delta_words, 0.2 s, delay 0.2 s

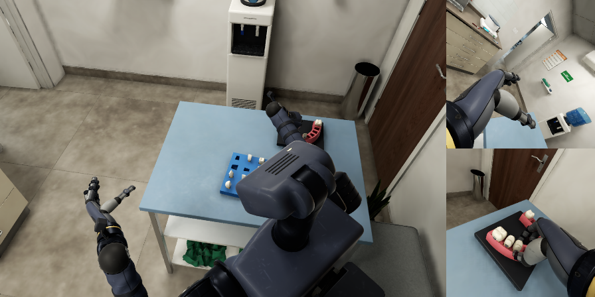R 328 1076 1096, 4 97 24, 97 -10 23, 12, tips 15 27 124, 15 64 125, 6 45 63, -10 42 56, -22 42 51. L -313 769 535, 25 5 97, 97 -5 -25, 96, tips 15 12 123, 21 -106 124, 4 -106 125, -13 -107 122, -28 -104 102. Base. Camera 1997, 1 75 66, 100 -1 0

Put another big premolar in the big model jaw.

R left 1 up 8 tipaway 0 open 7t500495500i500505500m500500500r500500500l500500500 L right 0 B500500500
